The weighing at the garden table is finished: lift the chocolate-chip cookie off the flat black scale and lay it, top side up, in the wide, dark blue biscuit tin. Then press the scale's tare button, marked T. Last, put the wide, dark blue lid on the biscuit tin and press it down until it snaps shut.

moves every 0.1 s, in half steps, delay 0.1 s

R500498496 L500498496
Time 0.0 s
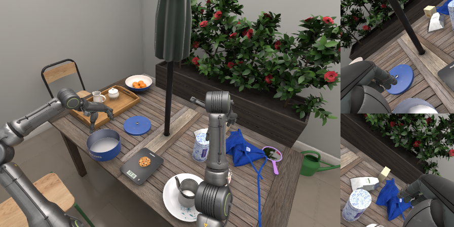C539 R557644404500600500560500580114t518487647i525624648m505625649r485625645l467623622e544654328 L416676440500600500440500420114t518513647i525376648m505376649r485375645l467377622e344646361

E501509
E503530
E505552
E505561
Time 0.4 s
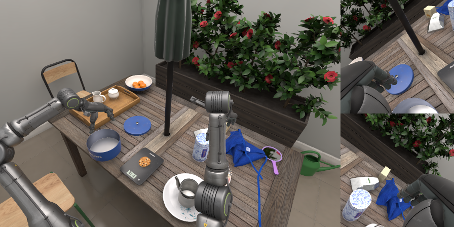C539 R557644405500600500560500580114t518487647i525624648m505625649r485625645l467623622e544654328 L416676440500600500440500420114t518513647i525376648m505376649r485375645l467377622e344646361

E504548
hold
hold
hold
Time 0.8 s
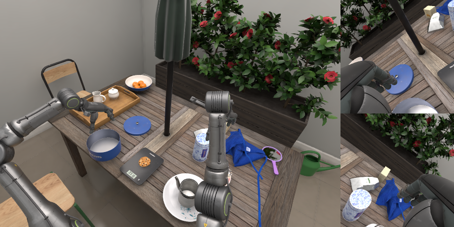C539 R557643405500600500560500580114t518487647i525624648m505625649r485625645l467623622e544654328 L416676440500600500440500420114t518513647i525376648m505376649r485375645l467377622e344646361

hold
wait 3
R500496496 L500494498
R500492496e498494502 L500490498e502490502
R500484496e498486502 L500482496e502484502
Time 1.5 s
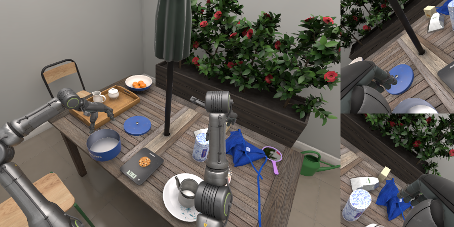C539 R557643405500600500560500580114t518487647i525624648m505625649r485625645l467623622e544653328 L416676440500600500440500420114t518513647i525376648m505376649r485375645l467377622e344646360

R501474494e500478502 L500474496e500478504
R500468496e498468502 L498466496e502468502
R500460496e498460500 L498458496e502460502
R500452496e496452500 L500452496e504452502
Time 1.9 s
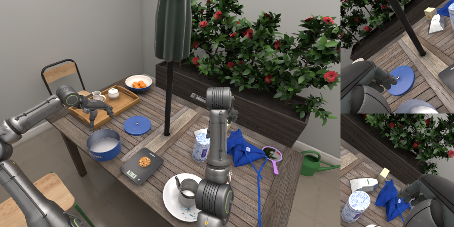C539 R557639405500600500560500580114t518487647i525624648m505625649r485625645l467623622e544650328 L416672440500600500440500420114t518513647i525376648m505376649r485375645l467377622e344643361

R500444496e494444497 L500444496e506444501
R500438496e490434495 L500438496e508438499
R500434496e489428493 L500434498e510436497
R501438494e490434495 L500436498e508438499
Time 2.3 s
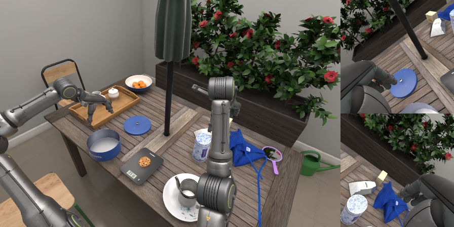C539 R557629405500600500560500580114t518487647i525624648m505625649r485625645l467623622e543640328 L416662440500600500440500420114t518513647i525376648m505376649r485375645l467377622e344633360

R500442496e492440497 L500440496e506442501
R500446496e496446500 L500444496e502446502
R500448496e498448502 L500446496e502448502
R500446496e498448500 L500446496e502448502
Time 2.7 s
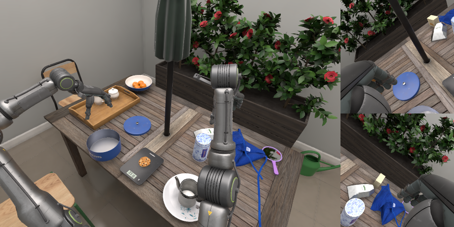C539 R557619405500600500560500580114t518487647i525624648m505625649r485625645l467623622e542629327 L416651440500600500440500420114t518513647i525376648m505376649r485375645l467377622e345623360

R500446496e498448500 L500446496e502446502
R500444496e496444500 L500444496e504446502
R501444494e496444500 L500444496e504444502
R501448494e498448502 L500446496e502446502
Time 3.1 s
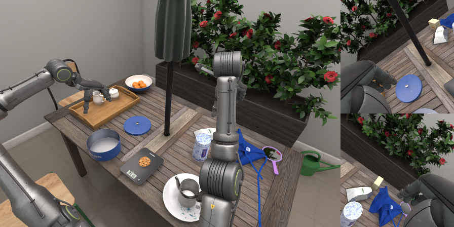C539 R557609405500600500560500580114t518487647i525624648m505625649r485625645l467623622e542620327 L416642440500600500440500420114t518513647i525376648m505376649r485375645l467377622e345613360

R500446496e496446500 L500444496e504446502
R500444496e494442499 L500442496e504444500
R500444496e496444500 L500444496e504444502
R501444494e496444500 L498442496e504444502
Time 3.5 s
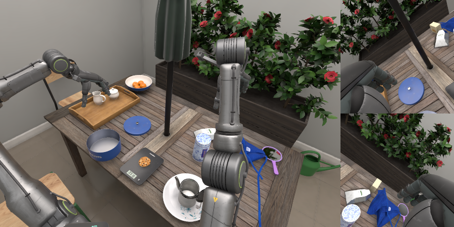C539 R557600405500600500560500580114t518487647i525624648m505625649r485625645l467623622e542610327 L417632440500600500440500420114t518513647i525376648m505376649r485375645l467377622e345604360

R501446494e498448502 L498446496e502446502
R500446496e494444499 L500444498e504444502
R500446496e496446500 L500446496e504446502
R500444496e494444499 L500444496e504444500
